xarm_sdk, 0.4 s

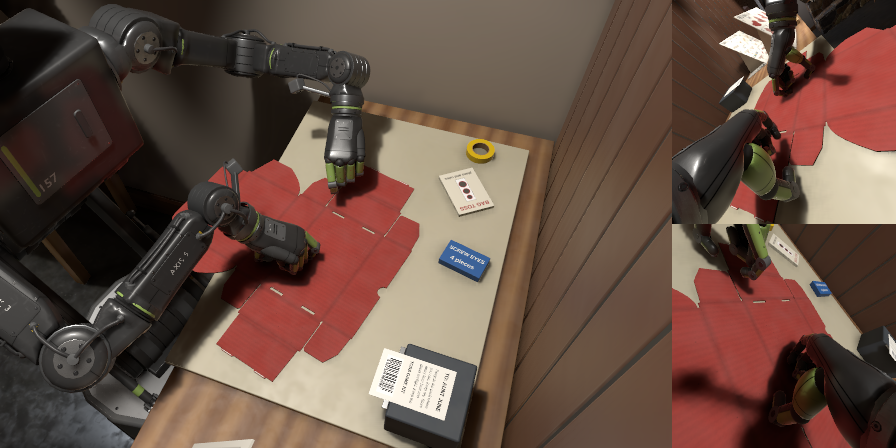R 407 137 10, -4 -3 -100, 83 56 -5, 27, tips 15 17 107, 17 75 105, 6 44 74, -10 40 66, -21 39 59. L 395 330 32, 9 -18 -98, -45 87 -20, 28, tips 16 -17 107, 16 -77 107, 6 -43 74, -10 -40 66, -21 -39 60. Base. Camera 809 -256 895, -34 47 -81, 84 54 -3
right.set_servo_cartesian([407.2, 136.7, 9.8, -177.2, 0.2, 124.1])
right.set_gripper_position(242)
right.move_thumb(15.5, 16.9, 106.7)
right.move_index(16.6, 74.9, 105.4)
right.move_middle(6.2, 43.6, 74.1)
right.move_ring(-9.7, 39.8, 66.2)
right.move_little(-21.4, 39.2, 59.4)
left.set_servo_cartesian([394.9, 329.9, 31.7, -168.3, 0.1, -152.7])
left.set_gripper_position(246)
left.move_thumb(15.8, -17.4, 107.0)
left.move_index(16.2, -77.0, 107.4)
left.move_middle(6.2, -43.4, 74.0)
left.move_ring(-9.9, -40.3, 66.0)
left.move_little(-21.4, -39.3, 59.6)
base.move(0.0, 0.0, 0.0)

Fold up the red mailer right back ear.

right.set_servo_cartesian([403.6, 135.2, -6.2, -175.6, 0.5, 124.3])
right.set_gripper_position(278)
right.move_thumb(16.5, 16.3, 106.6)
right.move_index(14.6, 82.0, 112.6)
right.move_middle(6.3, 43.3, 74.2)
right.move_ring(-9.7, 39.9, 66.1)
right.move_little(-21.2, 39.2, 59.3)
left.set_servo_cartesian([394.8, 330.1, 24.1, -168.3, 0.0, -152.7])
left.move_thumb(15.7, -17.2, 107.0)
left.move_index(16.2, -76.5, 107.5)
left.move_middle(6.2, -43.3, 73.3)
left.move_ring(-9.9, -40.3, 66.1)
left.move_little(-21.0, -39.6, 58.8)
base.move(0.0, -0.1, 0.0)
